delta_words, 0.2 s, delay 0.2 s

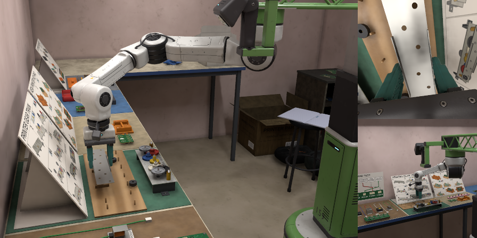R -246 560 1133, 0 100 0, -95 0 -30, 52. Base. Camera 626, 1 34 94, 100 -2 0

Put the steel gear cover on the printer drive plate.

R right 72 up 26 away 23 tipaway 0 close 10 B500500500
